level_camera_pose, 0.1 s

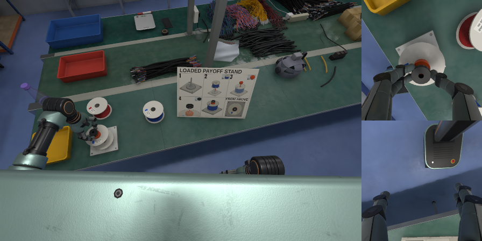R 254 699 78, 0 100 0, -100 0 2, 126, tips 0 -75 146, 12 74 147, -12 74 147. L -439 707 292, 0 100 0, 23 0 97, 29, tips 0 24 145, 12 -21 146, -12 -24 147. Base. Camera 842, 0 89 45, 100 0 0
R563675270500600500400500502126t500500500i500500500m500500500 L390677323500600500523500597029t500500500i500500500m500500500 B500500500

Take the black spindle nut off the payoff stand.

R564675269500600500400500502126 L391676323500600500524500597015t500472488i500522491m500525491
